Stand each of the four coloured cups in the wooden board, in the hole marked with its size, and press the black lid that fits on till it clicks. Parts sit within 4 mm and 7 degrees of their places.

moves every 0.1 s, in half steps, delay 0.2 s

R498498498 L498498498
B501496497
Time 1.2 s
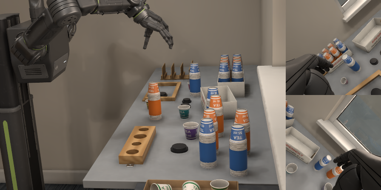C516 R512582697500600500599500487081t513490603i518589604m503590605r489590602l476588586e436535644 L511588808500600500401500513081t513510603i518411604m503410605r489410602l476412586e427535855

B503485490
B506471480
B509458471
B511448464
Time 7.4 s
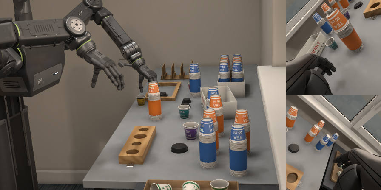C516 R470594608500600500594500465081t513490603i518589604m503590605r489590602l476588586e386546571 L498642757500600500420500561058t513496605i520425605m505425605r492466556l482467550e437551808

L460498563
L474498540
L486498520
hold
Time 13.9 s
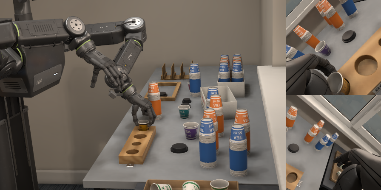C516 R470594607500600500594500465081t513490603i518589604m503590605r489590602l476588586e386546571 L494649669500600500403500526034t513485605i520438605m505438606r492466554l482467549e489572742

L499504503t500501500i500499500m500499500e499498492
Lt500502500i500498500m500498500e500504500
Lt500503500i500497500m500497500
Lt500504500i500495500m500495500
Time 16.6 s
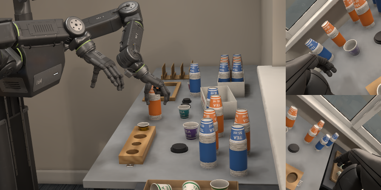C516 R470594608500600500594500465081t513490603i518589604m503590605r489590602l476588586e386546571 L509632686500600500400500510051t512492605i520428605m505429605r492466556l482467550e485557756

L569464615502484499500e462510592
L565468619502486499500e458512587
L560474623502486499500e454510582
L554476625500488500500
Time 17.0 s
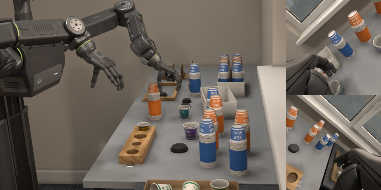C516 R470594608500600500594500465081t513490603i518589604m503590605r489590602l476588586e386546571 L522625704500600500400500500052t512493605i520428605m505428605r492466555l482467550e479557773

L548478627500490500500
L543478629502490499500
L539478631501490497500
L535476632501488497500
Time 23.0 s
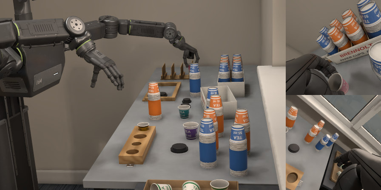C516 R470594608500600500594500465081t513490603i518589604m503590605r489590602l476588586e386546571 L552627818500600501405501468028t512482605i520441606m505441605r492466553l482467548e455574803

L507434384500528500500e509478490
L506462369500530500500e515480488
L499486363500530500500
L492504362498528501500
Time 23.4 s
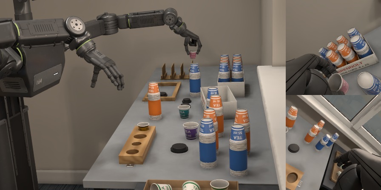C516 R470594608500600500594500465081t513490603i518589604m503590605r489590602l476588586e386546571 L554612806501600501402501479029t512482605i520441606m505441605r492466554l482467549e456571803

L484516363498528501500
L476522364498526501500
L468524365498526501500
L458526366498524501500
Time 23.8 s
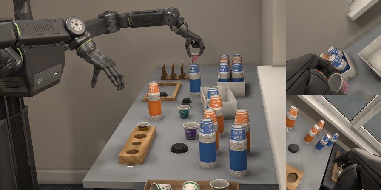C516 R470594608500600500594500465081t513490603i518589604m503590605r489590602l476588586e386546571 L554610780501600501400501498029t512482605i520441606m505441605r492466554l482467549e458569801

L452528368498524501500e513496489
L444528371498522501500e518492485
L441528375498522501500
L438526376498522501500
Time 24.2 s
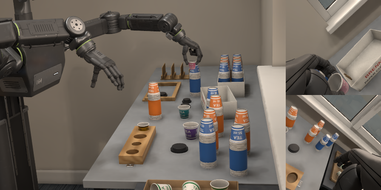C516 R470594608500600500594500465081t513490603i518589604m503590605r489590602l476588586e386546571 L548614757501600501401501512029t512482605i520441606m505441605r492466554l482467549e460569800

L436528377498520501500
L436526377498520501500
L434524377500520500500e537488462
L436522377500520500500
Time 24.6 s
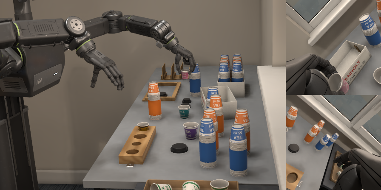C516 R470594608500600500594500465081t513490603i518589604m503590605r489590602l476588586e386546571 L538619736501600501403501525029t512482605i520441606m505441605r492466554l482467549e463569797

L436520377498520501500
L436520377499520503500
L438520376498520501500e551488427
L438520376500520500500
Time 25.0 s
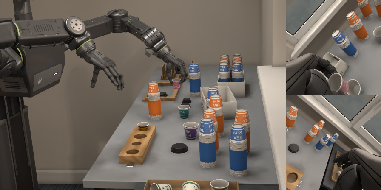C516 R470594608500600500594500465081t513490603i518589604m503590605r489590602l476588586e386546571 L528623715501600501407501535029t512482605i520441606m505441605r492466554l482467549e470567789

L438522376498518501500
L438522376498518501500
L438524376498516501500
L437526379500516500500e541506394
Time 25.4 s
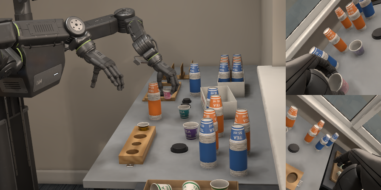C516 R470594608500600500594500465081t513490603i518589604m503590605r489590602l476588586e386546571 L517627694501600501411500546029t512482605i520441606m505441605r492466554l482467549e479565777

L437528379500516500500e535506384
L435530379500516500500
L435532381498514501500
L435532381497514499500
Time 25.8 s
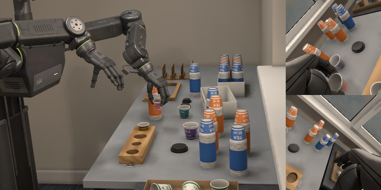C516 R470594608500600500594500465081t513490603i518589604m503590605r489590602l476588586e386546571 L507631673500600501416500554029t512482605i520441606m505441605r492466554l482467549e486566759

L436534383497514499500e505526385
L437536385498516501500e496526384
Re503498501 L445534395498518501500
L453530411500520500500
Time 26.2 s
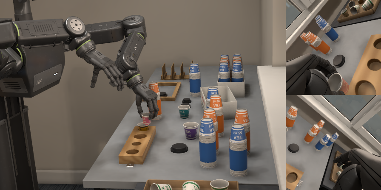C516 R470594608500600500594500465081t513490603i518589604m503590605r489590602l476588586e386546571 L496637652500600501421500561029t512482605i520441606m505441605r492466554l482467549e489570738

L469520435499518498500
L483512466
hold
hold
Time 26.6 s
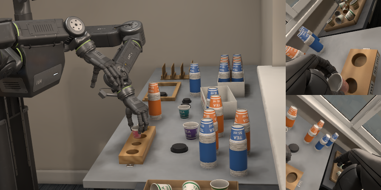C516 R470594607500600500594500465081t513490603i518589604m503590605r489590602l476588586e386546571 L488643636500600501428499569029t512482605i520441606m505441605r492466554l482467549e487574722

L499498503498500501500
hold
L499500503
L500508506
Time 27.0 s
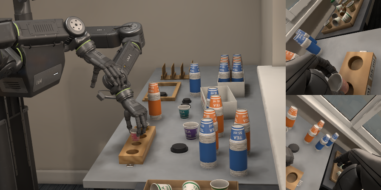C516 R470594607500600500594500465081t513490603i518589604m503590605r489590602l476588586e386546571 L487643634500600500429500571029t512482605i520441606m505441605r492466554l482467549e486574721

L501520508498500501500
L501528508
L500530504
L499528503
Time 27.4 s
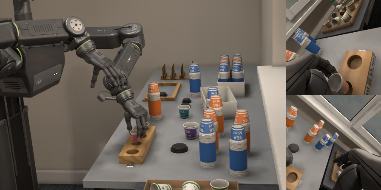C516 R469594607500600500594500465081t513490603i518589604m503590605r489590602l476588586e386546571 L488645634500600500429500571029t512482605i520441606m505441605r492466554l482467549e487575721

L499526503
L499520503
L499514503i499500500
L499508503t500499500i499500500
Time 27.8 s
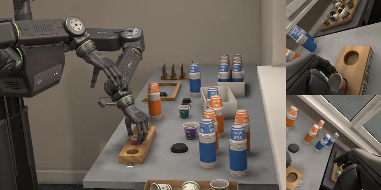C516 R470594607500600500594500465081t513490603i518589604m503590605r489590602l476588586e386546571 L488650635500600500429500571029t512482605i520441606m505441605r492466554l482467549e487579721

Lt500501500i500499500m500499500
L499502503t500502500i501499500m500498500
Lt500503500i501498500m500497500
Lt500504500i500497500m500497500
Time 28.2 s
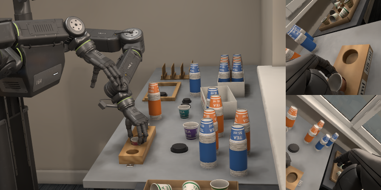C516 R469594607500600500594500465081t513490603i518589604m503590605r489590602l476588586e386546571 L488652635500600499429500571029t512482605i520440606m505441605r492466554l482467549e486580721

Lt500507500i500492500m500493500
Lt500511500i500489500m500490500r500500501
Lt500511500i500489500m500490500l500500501
Li499492499m500492499
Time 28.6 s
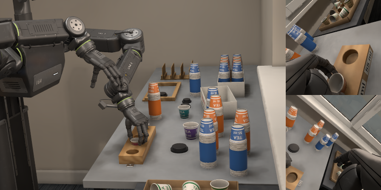C516 R469594607500600500594500465081t513490603i518589604m503590605r489590602l476588586e386546571 L488652635500600499429500571038t512486605i520436606m505436605r492466554l482467549e486581721

Lt500505499m500495500
Lt501500500i500499500m500499501
Lt500496500i500502500m500502500
Lt500492500i500504500m500503500r500500498l500500498
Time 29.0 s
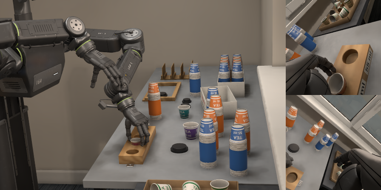C516 R470594607500600500594500465081t513490603i518589604m503590605r489590602l476588586e386546571 L488652635500600500429500571055t512495604i519426605m505427605r492466555l482467550e486581721

Li500504500l501500498
Lt500494500m500503500r500500497
Lt500494500i500503500m500503500l501500498
L499488503m500503500r500500498
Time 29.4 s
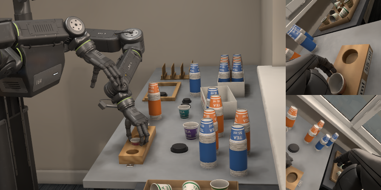C516 R469594607500600500594500465081t513490603i518589604m503590605r489590602l476588586e386546571 L488652635500600500429500571047t513490604i520430605m505430605r492466553l482467548e486581721

L499466503t500496500r500499498
L507444506500500500500t501500500i500500501m500500501r500499499
L519432512t500507501i500494501m500494501r500500501l500500501
L543436524t500514500i500489500m500489500r500500503l500500503e507452534
L574444538t500514500i500489500m500488500
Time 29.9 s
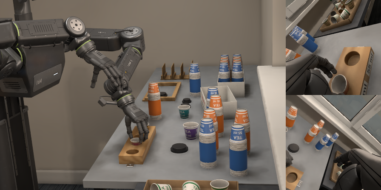C516 R470594607500600500594500465081t513490603i518589604m503590605r489590602l476588586e386546571 L488648635500600500429500570041t513486604i519432605m505432605r492466551l483467547e487578722

L598460550r500500502
L612478558r500500502l500500501
L617494560t500502500
L620504561
